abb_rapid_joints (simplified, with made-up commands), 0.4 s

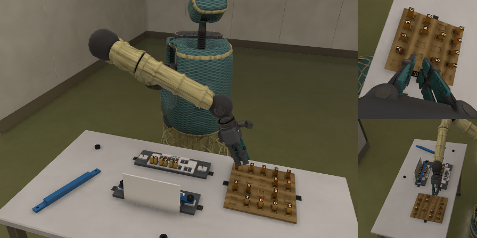R joints 127 24 60 113 116 41 3, 654 110 988, 14 41 -90, 95 -31 0, 18. Torso joints 543. Base. Camera 1622 -179 1703, -87 4 -49, 3 100 2
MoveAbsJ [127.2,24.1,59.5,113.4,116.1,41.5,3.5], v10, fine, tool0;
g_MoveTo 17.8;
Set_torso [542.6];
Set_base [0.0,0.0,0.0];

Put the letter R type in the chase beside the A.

MoveAbsJ [128.7,31.2,58.2,118.3,115.2,42.7,1.0], v200, fine, tool0;
g_MoveTo 0.0;
